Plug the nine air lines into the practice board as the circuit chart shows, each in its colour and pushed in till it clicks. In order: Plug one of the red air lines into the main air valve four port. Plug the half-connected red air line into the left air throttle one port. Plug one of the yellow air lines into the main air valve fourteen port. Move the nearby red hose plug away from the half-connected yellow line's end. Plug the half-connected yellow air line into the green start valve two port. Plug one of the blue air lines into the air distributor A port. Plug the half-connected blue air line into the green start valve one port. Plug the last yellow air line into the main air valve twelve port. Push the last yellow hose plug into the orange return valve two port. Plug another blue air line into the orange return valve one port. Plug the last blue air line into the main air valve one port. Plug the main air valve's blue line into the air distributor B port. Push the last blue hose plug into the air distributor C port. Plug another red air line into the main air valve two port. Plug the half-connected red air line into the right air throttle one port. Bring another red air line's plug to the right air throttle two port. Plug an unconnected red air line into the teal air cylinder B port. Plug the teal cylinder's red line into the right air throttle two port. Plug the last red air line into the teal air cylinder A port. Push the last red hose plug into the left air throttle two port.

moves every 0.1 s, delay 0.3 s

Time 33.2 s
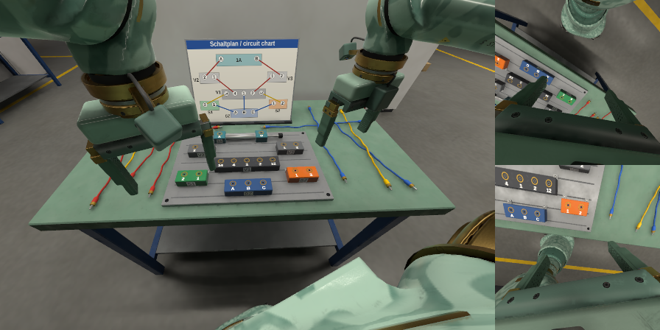C547 R551562330500600500591500540110e617518300 L470556295500600500409500459110e407497261 E477547

hold
B501501497
B502504491
B504508482
R499499499 B507511472
B509514463
L500500500 B511518455
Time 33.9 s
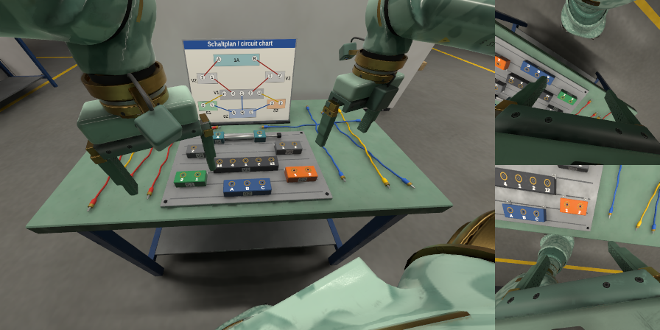C547 R551562330500600500591500540110e616518300 L470556295499600500409499459110e407497261 E477547

R500500500 B513521448
B515523441
B517525435
B518527430
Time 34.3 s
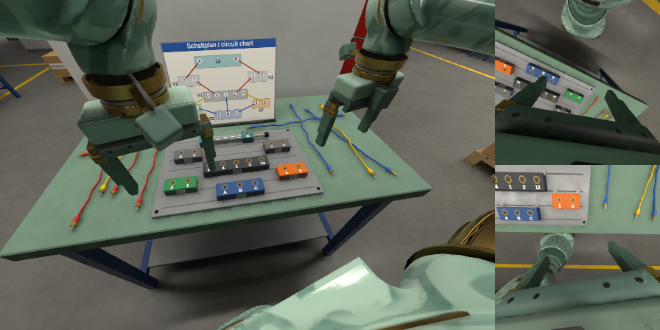C547 R551562330500600500591500540110e616518300 L470556295499600500409499459110e407497261 E476547

B519529426
B520530423
B520531421
B520531421
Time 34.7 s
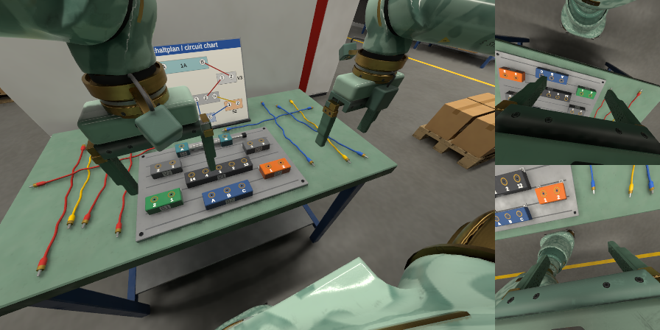C547 R551562330500600500591500540110e616518300 L470556295499600500409499459110e407497261 E477547

B520530421
B520530423
B519529426
B518527430
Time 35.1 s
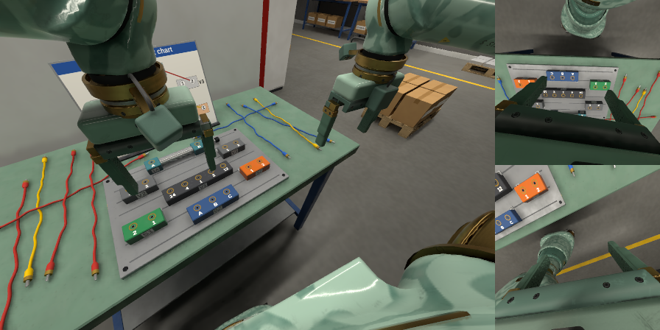C547 R551562330500600500591500540110e617518300 L470556295500600500409500459110e407497261 E477547

B517526434
B515524440
B514521447
B512518454
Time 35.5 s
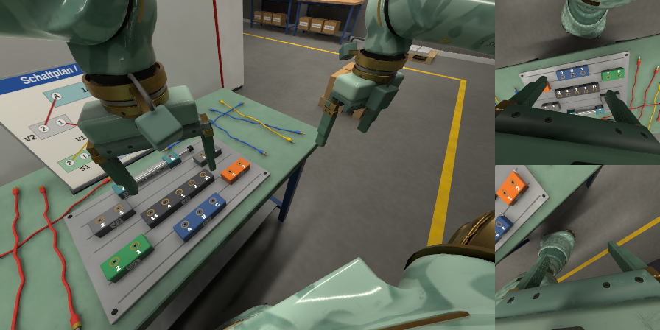C547 R551562330500600500591500540110e617518300 L470556295499600500409499459110e407497261 E477547

B509515462
B507512471
B505508480
B502504488
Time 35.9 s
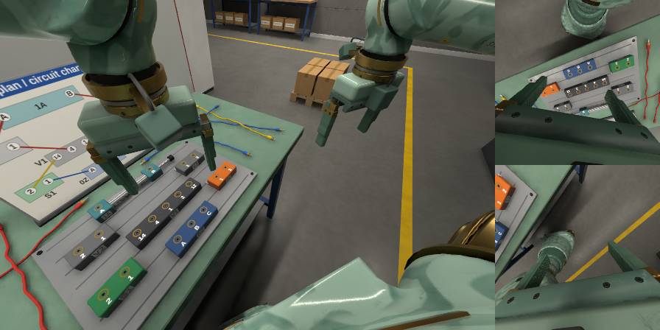C547 R551562330500600500591500540110e617518300 L470556295500600500409499459110e407497261 E477547

hold
hold
hold
hold
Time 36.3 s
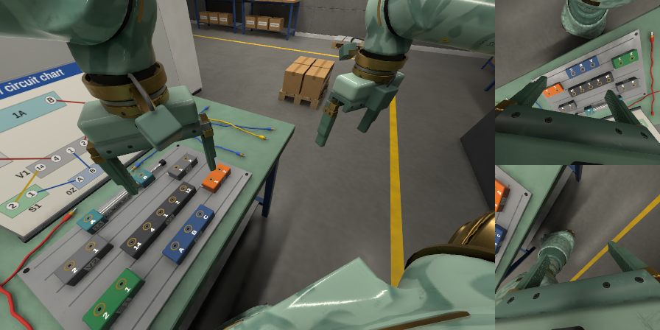C547 R551562330500600500591500540110e617518300 L470556295500600500409499459110e407497261 E477547

E501500
E517500
E545500
E576500
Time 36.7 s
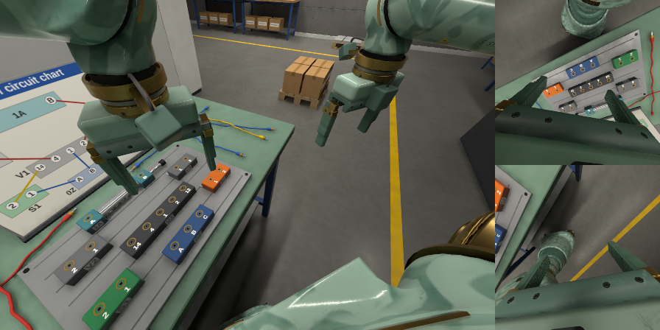C547 R551562330500600500592500540110e617518300 L470556295500600500409500459110e407497261 E477547

E595500
E594500
E571500
hold
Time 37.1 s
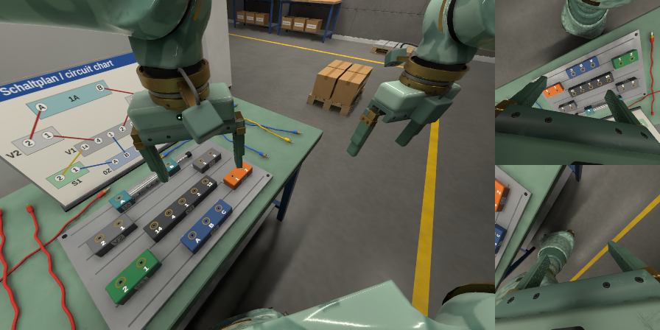C547 R576562313500600500599500515110e631518267 L488556301499600500401500485110e418497284 E492547

hold
hold
hold
hold
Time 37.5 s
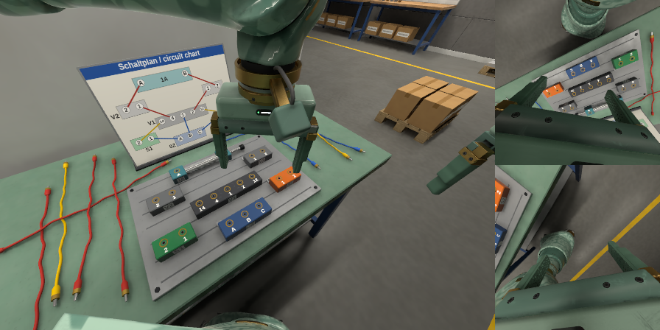C547 R593562293500600500600500491110e635518235 L505556302500600500400500509110e433497302 E506547

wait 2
L496506501498505500460
L492514503496510501460
L489519505495513501460
L486521506494516501462
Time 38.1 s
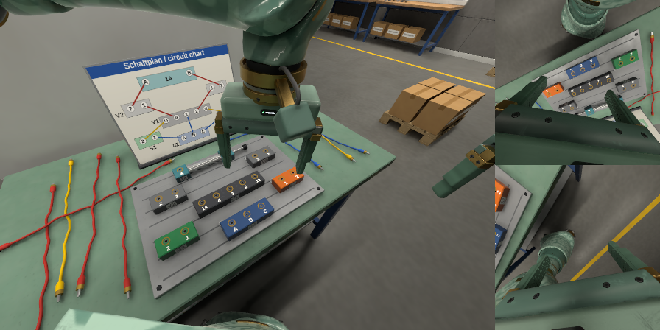C547 R594562292500600500599500490110e635518234 L505557302499600499401500513099e433498304 E506547

L484521506493517502500
L482520506494517503500
L480519507495517503500
L479518508495517503500
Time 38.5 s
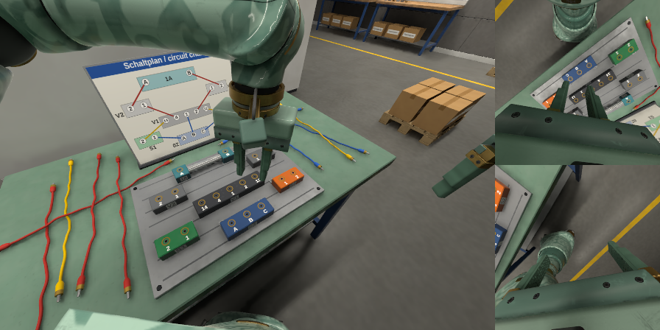C547 R594562292500600500599500490110e635518234 L499566304496599490406500535032e429508308 E506547

L476516508495518503500
L473514509496518503500
L471512510497517504500
L469509511497517504500e484513499
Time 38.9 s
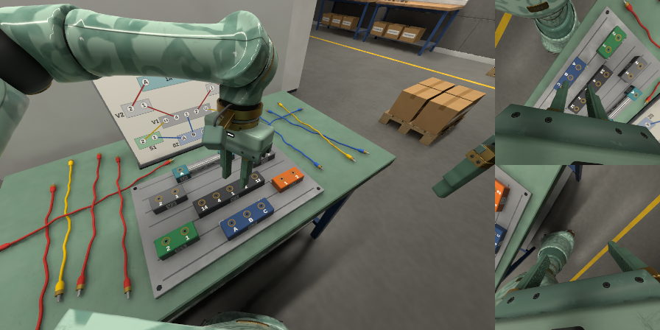C547 R594562292500600500599500490110e635518234 L489574308488598484419500559032e424517310 E506547

L466507512497518504500
L463506513498518503500
L462505513499518503500
L461504514499518504500
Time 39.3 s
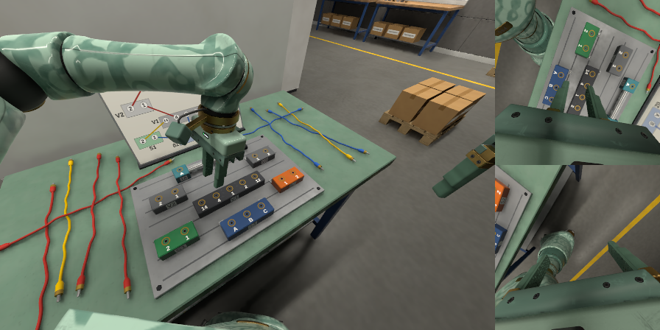C547 R594561292500600500599500490110e635518234 L476578313479596483439500579032e416522309 E506547

L462503514499518504500
L462503515499518504500
L461504515499518504500e477502488
L461504514500518504500e479498487
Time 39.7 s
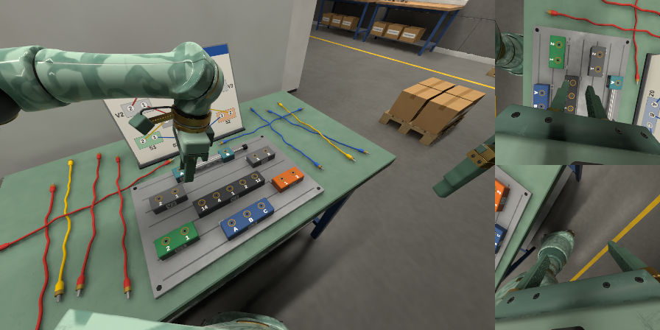C547 R594561292500600500599500490110e635518234 L459581319470595488463500593032e406525306 E506547

L462503514500518504500
L462504515500518504500
L462504515500518504500e477508484
L462504515501518504500
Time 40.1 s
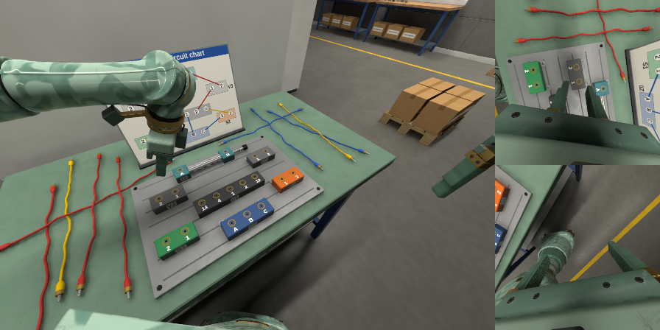C547 R594562292500600500599500490110e635518234 L441583325463593496490500600032e395527300 E506547

L463504515501518503500
L463504515501518503500
L463504515501518504500
L463504515502518504500
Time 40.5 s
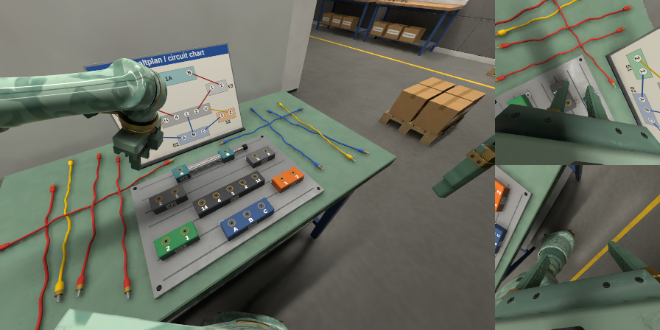C547 R594562292500600500599500490110e635518234 L425585332459591507518500598032e385533292 E506547

L463504515502518503500
L463504515502518503500
L463504516503518503500
L463504517503518503500
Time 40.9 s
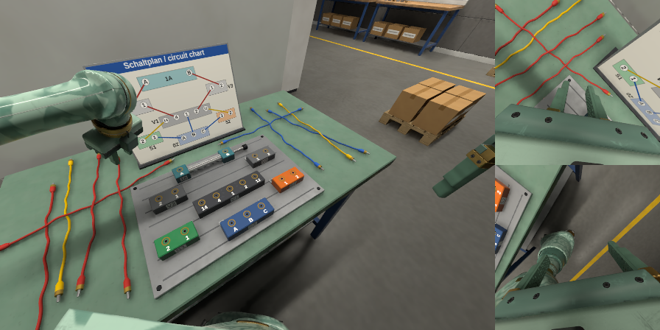C547 R594562292500600500599500490110e635518234 L408587339458588520544500590032e376541281 E506547

L462505519504518504500
L460507521505518504500
L458510525506517504500
L458512528507516504500
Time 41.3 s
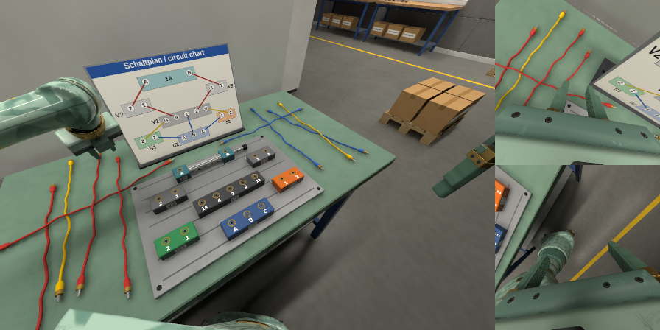C547 R594562292500600500599500490110e636518234 L391589346461585534567501574032e369543270 E506547

L459514530508513505500
L461515531510510505500
L462517532510509505500
L464519532510508505500
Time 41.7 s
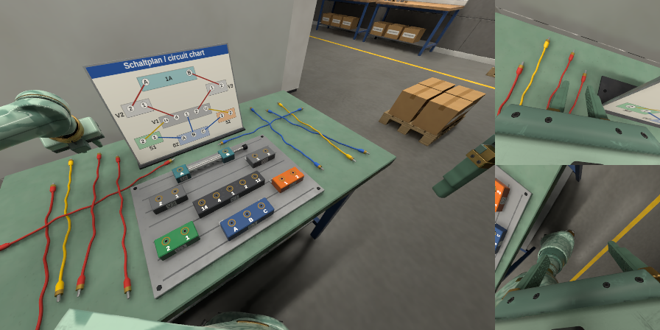C547 R594562292500600500599500490110e636518234 L372594358464579550582501557032e367544263 E506547

L471525527509506504500
L478531520507504503500
L489531512505502502500
L498526505
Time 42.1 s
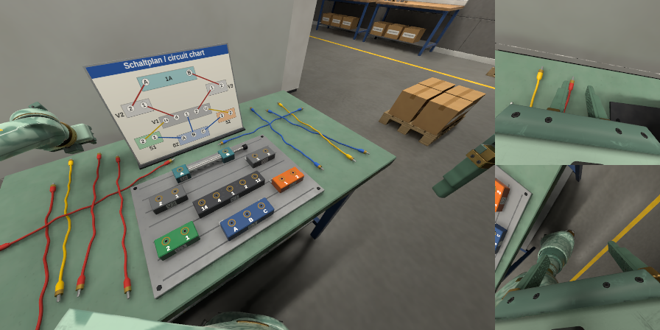C547 R594561292500600500599500490110e636518234 L356603371466569564588501547032e368548266 E506547

L501515501
hold
hold
hold
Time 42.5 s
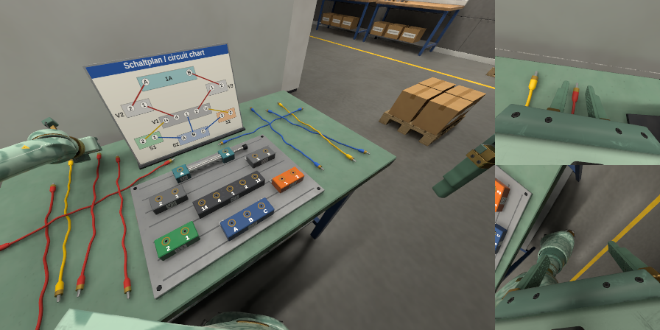C547 R594562292500600500599500490110e636518234 L353614374465566567589501545032e371553269 E506547

hold
hold
L501499501
hold
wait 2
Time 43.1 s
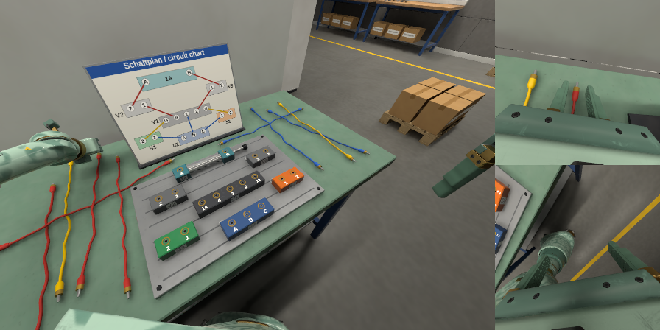C547 R594562292500600500599500490110e636518234 L353614374466566567589500545032e371553269 E506547

L500501499
L501503499
L501504499501499500500
L500505499
L500505499
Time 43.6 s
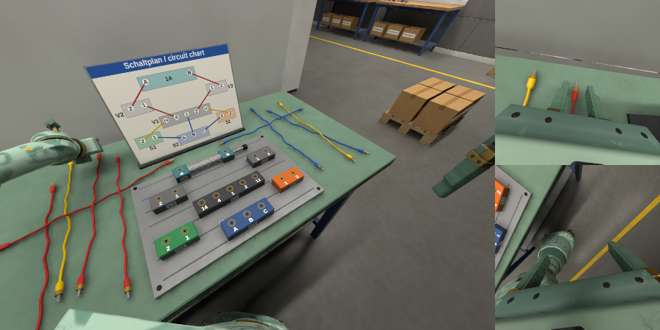C547 R594562292500600500599500490110e635518234 L353615374466565567589500545032e371554269 E506547

L500505499
L500504499501499501500
L500504499
L500505500500500500500
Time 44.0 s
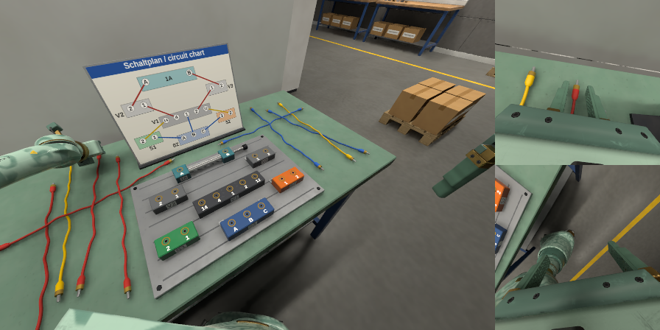C547 R594562292500600500599500490110e636518234 L354617374465565568589500546032e371555270 E506547

L500505500
L500505499
L500505499
L500505500
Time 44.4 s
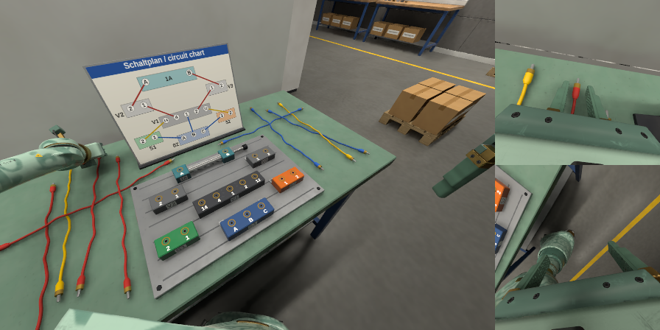C547 R594562292500600500599500490110e636518234 L354619374464564568588500547032e372556270 E506547

L500505500
L500504500
L500500500
hold
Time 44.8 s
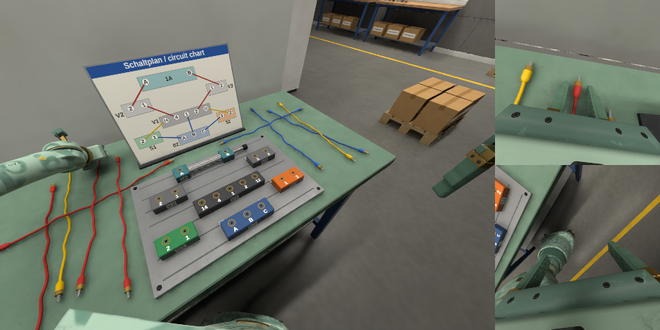C547 R594562292500600500599500490110e635518234 L353621374464564568589500547032e372557271 E506547

hold
hold
hold
hold
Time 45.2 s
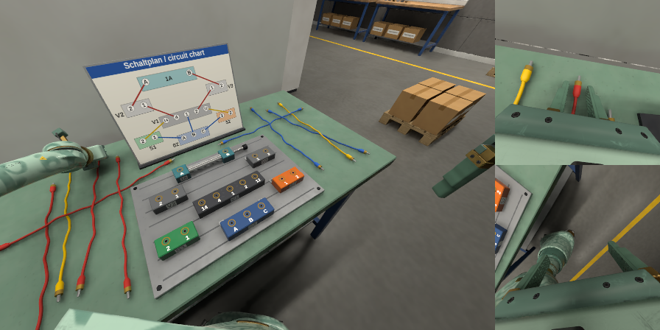C547 R594562292500600500599500490110e635518234 L354621374464564568588500547032e372557271 E506547

L500500500500500500468
hold
hold
hold
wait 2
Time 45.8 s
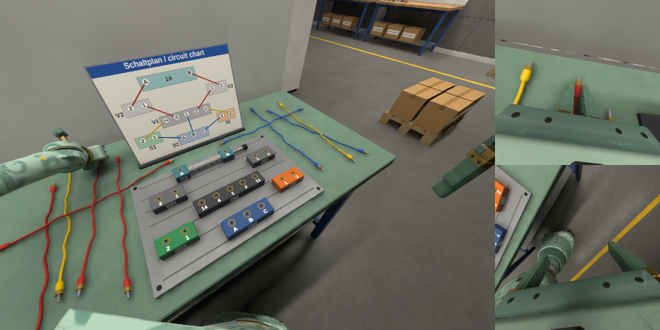C547 R594562292500600500599500490110e635518234 L354621374464564568588500547013e372557271 E506547

L500489499497500498500
L502478498493500496500
L510472495492500496500
L519470491493500496500
L529469488496501497500
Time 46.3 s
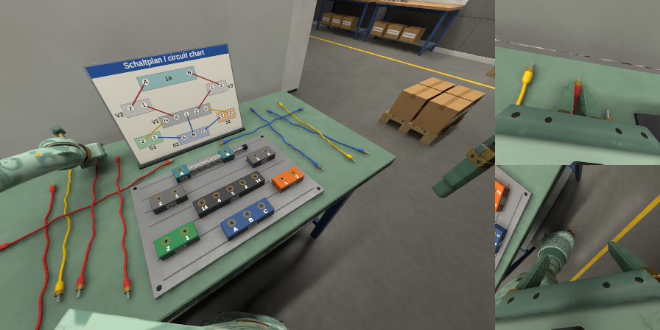C547 R594561292500600500599500490110e636518234 L354617373466569564588500547013e371554270 E506547

L536470485498501499500
L540472484498500499500
L541473485497500498500
L543476486496499498500
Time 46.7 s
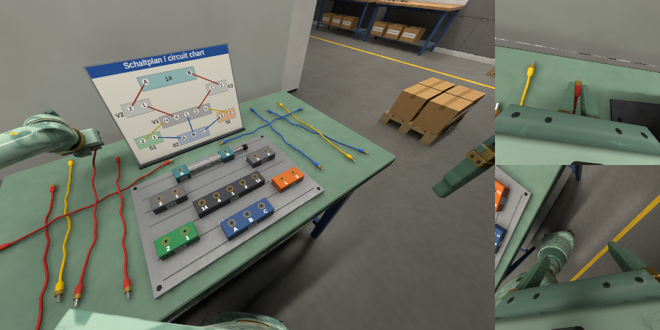C547 R594562292500600499599500490110e636518234 L366603368469574560589500546013e368548266 E506547

L546480487494498497500
L549486489491496495500
L551490491488494493500
L551494492487493492500
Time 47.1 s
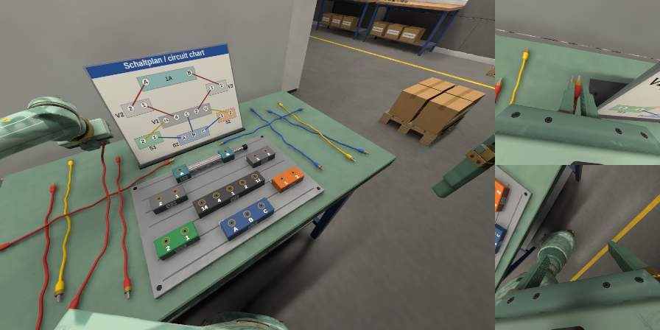C547 R594562292500600499599500490110e636518234 L385593362471578555588500547013e369546268 E506547

L550497493487492492500e523498535
L549499494486492491500e525495535
L549499495486492490500
L549499495487492490500
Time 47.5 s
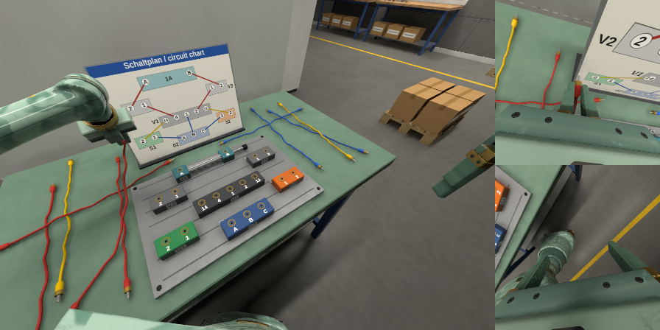C547 R594562292500600500599500490110e635518234 L407591359476590537583500556013e377547281 E506547

L549499495488492490500
L549499494488492489500
L549499494488492489500
L548498494488493488500
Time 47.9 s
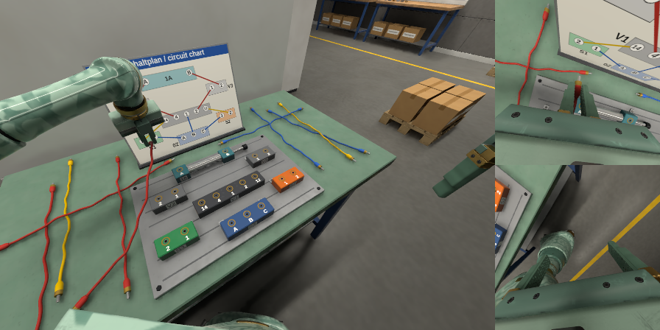C547 R594561292500600500599500490110e635518234 L428590357487598515575500566013e388544294 E506547

L548498492488494487500
L544500488489496487500
L540502484489499487500
L534503479488502487500
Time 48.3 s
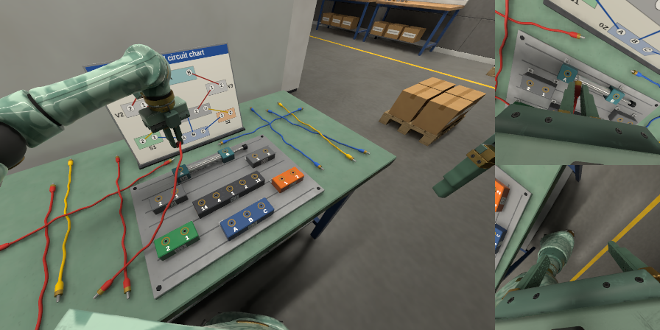C547 R594561292500600500599500490110e635518234 L450590354504600496567500574013e399543303 E506547

L528504476488504487500
L522505473488507488500
L517505471489509489500
L514506470489510489500
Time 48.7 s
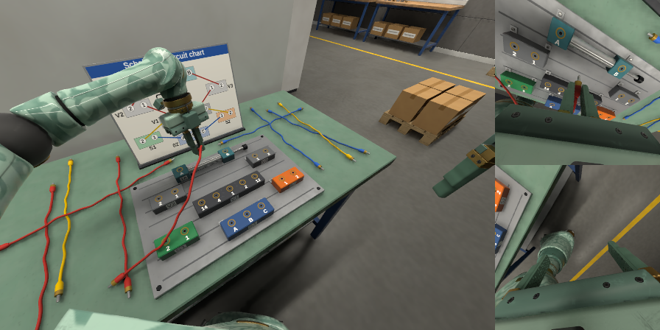C547 R594561292500600500599500490110e635518234 L465591346523595479569500573013e404547305 E506547

L512506470488510490500
L511508471488510491500
L511511473489509492500
L507515481493506495500
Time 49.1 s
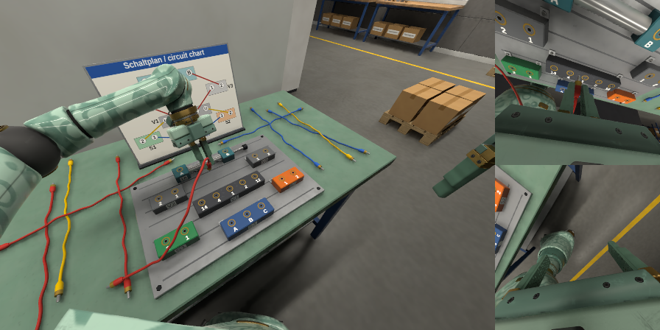C547 R594561292500600500599500490110e635518234 L472594333533585459579500562013e404552304 E506547

L503516491496503498500
L500510497
hold
L500500500
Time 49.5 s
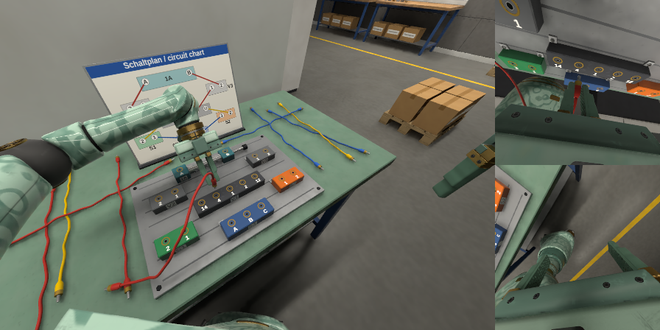C547 R594561292500600500599500490110e635518234 L476600324535576446584500554013e405558303 E506547

hold
hold
L499502499
L499504499
L500505499
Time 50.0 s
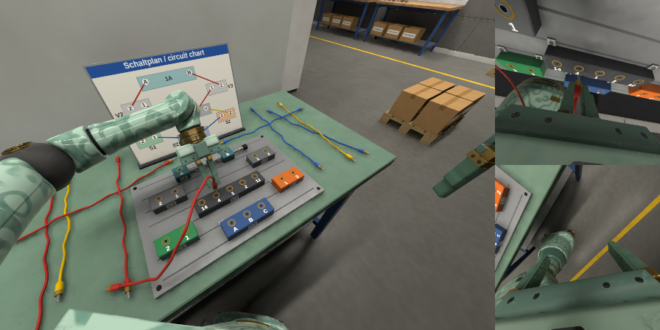C547 R594561292500600500599500490110e635518234 L476601324535576446584500554013e406559303 E506547

L500505498
L499505499
L499505499
L500505499
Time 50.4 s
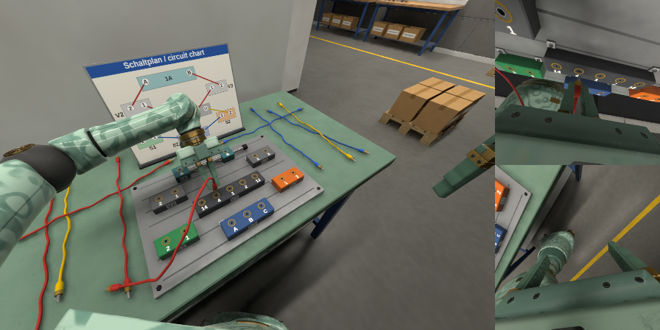C547 R594561292500600500599500490110e635518234 L476604324535576445584500554013e405560303 E506547

L500505499
L500505500
L500504500
L500504500
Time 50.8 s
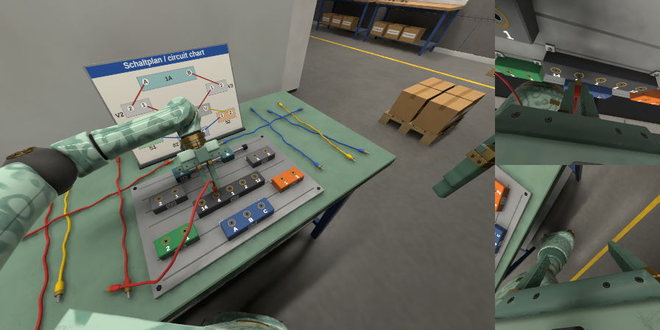C547 R594561292500600500599500490110e635518234 L475606324535576446584500554013e406562302 E506547

hold
hold
L500505500
L500509500
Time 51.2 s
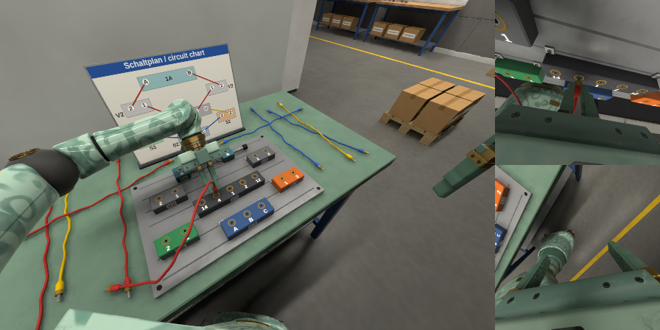C547 R594561292500600500599500490110e635518234 L475607324535576445584500554013e406562303 E506547

L500511500501500501500
L500511500
L500514500
L500516500
hold
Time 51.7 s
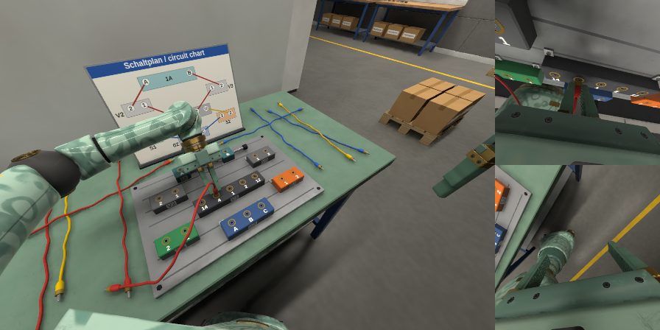C547 R594561292500600500599500490110e636518234 L475608324535576445584500554013e407563303 E506547

hold
hold
L500508500
L500504500
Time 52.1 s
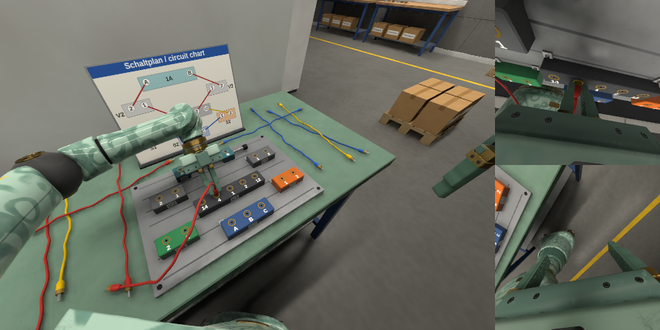C547 R594561292500600500599500490110e636518234 L475610324535575445584500554013e407564303 E506547

L500501500
L500497500
hold
hold
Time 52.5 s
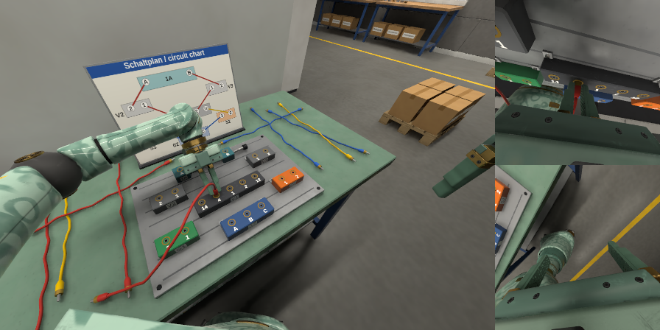C547 R594561292500600500599500490110e635518234 L475609324535576445584500554013e406563302 E506547

hold
hold
hold
hold
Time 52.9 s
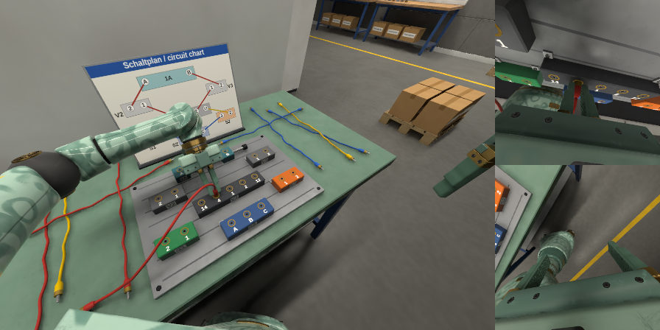C547 R594561292500600500599500490110e635518234 L475609323534577446584500554013e406563302 E506547

L500499499
hold
hold
hold
hold
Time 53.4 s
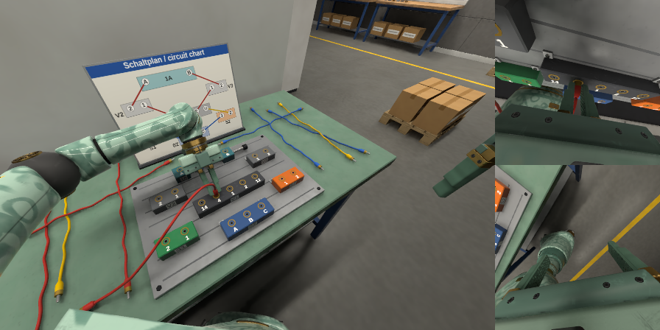C547 R594561292500600499599500490110e635518234 L475609323534577446584500554013e406563302 E506547

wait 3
R500507501502494500500 L500499499500500500514
R501514503504487500500e504517499 L499498501
R502518504505484500500e504521499 L495491508
R501520504505483500500e504519496 L490484515499500500505
R501521504505482500500e503516494 L488481518
R501520505505482501500e503516493 L489484516500500500500
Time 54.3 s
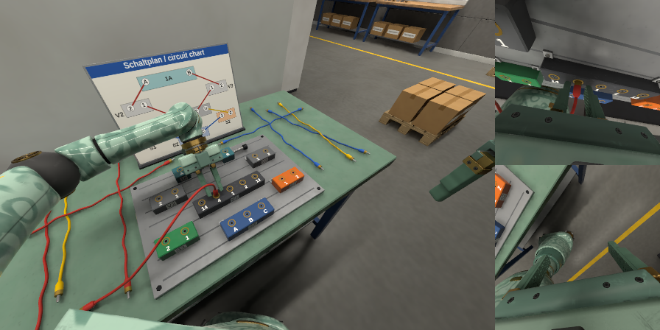C547 R594566293500600503600500503110e637524233 L475609324534577446584500554027e406562303 E506547

R500520505505482502500e503515492 L494490509
R500520504505483502500 L498497503
R500520504505483502500
R500520504505482502500
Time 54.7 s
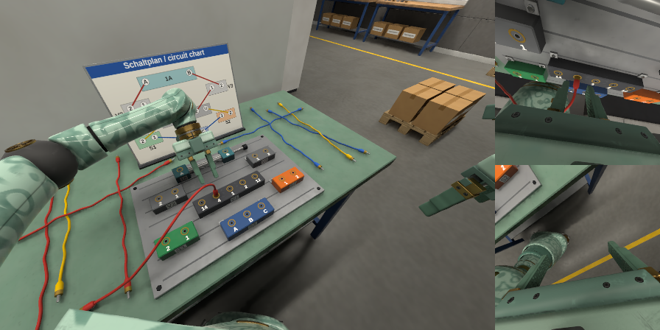C547 R594575295497599510595500530110e638530230 L470601331534577446584500554032e407557305 E506547

R500519504505482503500
R500519504505482503500
R500520503504482503500
R500519502504482504500
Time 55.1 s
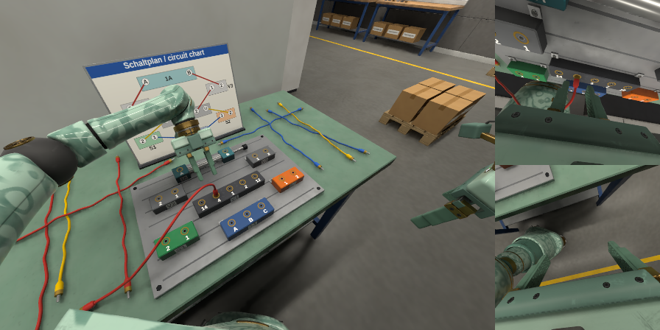C547 R595584297490598515584500555110e639535227 L470601332534577446584501554032e407557305 E506547

R501518500504483505500
R503516496505483505460
R506511489505483506460
R509504481505484507460
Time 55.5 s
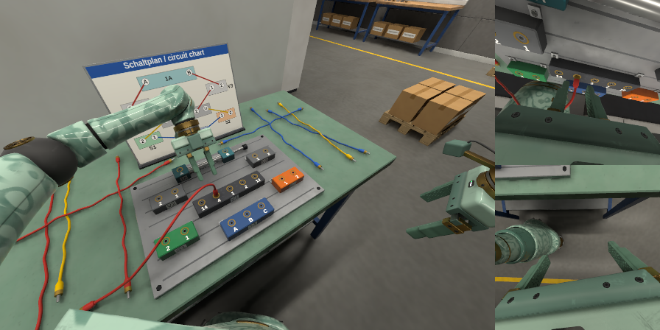C547 R595593299480596517565500576110e639538224 L470601332534577446584501554032e407557305 E506547

R514493470505489508464 L500499499
R518484461504495508500
R519478457504499507500
R517476457503500505500e479519454
